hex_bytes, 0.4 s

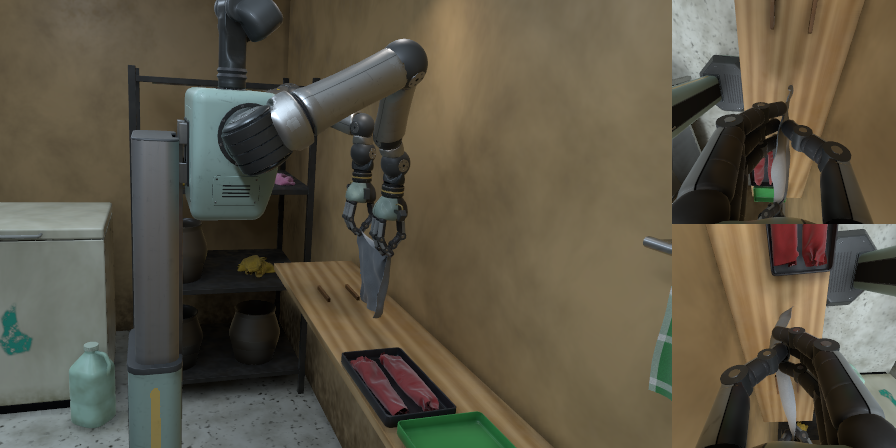R 162 407 1482, -1 100 4, -95 0 -31, 0, tips 0 -5 144, 23 -4 144, 0 10 149, -23 -1 144. L 97 408 1691, 2 100 -4, 95 -1 31, 0, tips 0 6 143, 23 -6 144, 0 -11 147, -23 -8 146. Base. Camera 691, 1 23 97, 100 -6 0

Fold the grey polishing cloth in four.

806A1B8637F3846801FFF8008008008008008008008008008008008007F25E486480485880AFFB800800800800800800800800800800800800800800800
